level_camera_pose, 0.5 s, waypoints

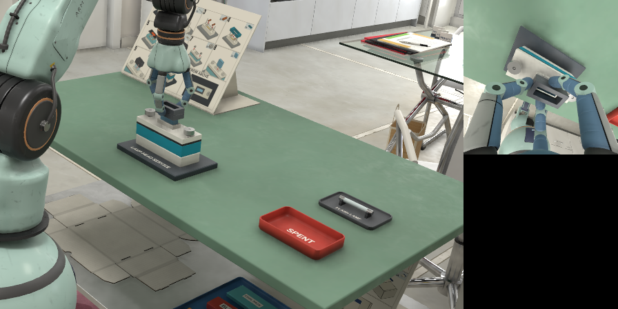R -94 525 1447, 0 100 1, 71 0 -70, 31, tips 0 -23 145, 21 11 145, -21 11 145. Base. Camera 629, 4 40 92, 99 -10 0
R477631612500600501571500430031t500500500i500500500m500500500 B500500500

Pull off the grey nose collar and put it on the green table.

R496625608500600501571500430016t500519491i475487485m525487485
